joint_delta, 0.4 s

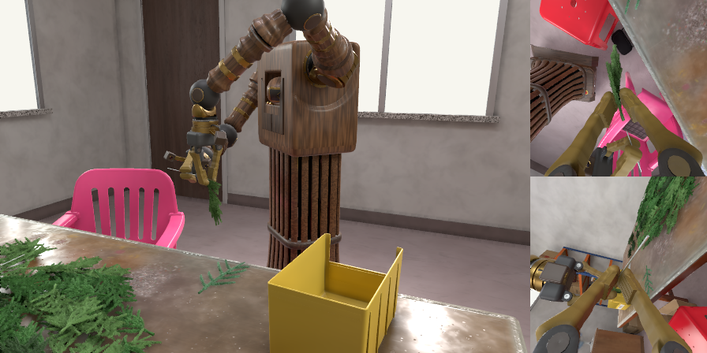R joints 38 2 111 76 -6 -2 -49, 477 225 174, 43 90 0, 0 0 -100, 0. L joints 124 44 28 108 106 50 -20, 441 312 172, 0 0 -100, 90 43 0, 6. Torso joints 369. Camera 671 1305 417, -35 -91 -23, -93 36 1

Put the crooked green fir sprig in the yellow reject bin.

R522513477497513479517501 L514524494503498513456494
